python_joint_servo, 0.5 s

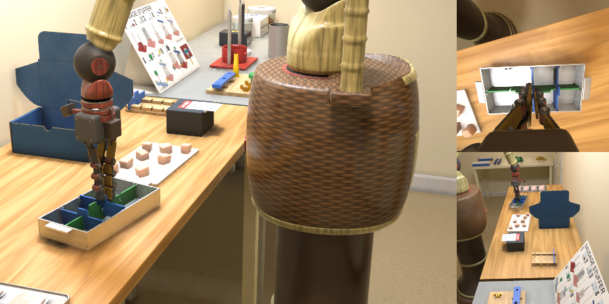R joints -31 27 42 89 -1 22 -127, 480 266 71, 0 -1 -100, 37 93 -1, 3. Torso joints 409. Camera 51 1584 673, 11 -93 -35, -99 -13 1
arm.servo_j([-0.537, 0.473, 0.737, 1.551, -0.018, 0.379, -2.213])
arm.gripper.move(0.003)
torso.move(0.409)

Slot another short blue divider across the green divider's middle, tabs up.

arm.servo_j([-0.536, 0.490, 0.743, 1.540, -0.014, 0.366, -2.215])
arm.gripper.move(0.013)
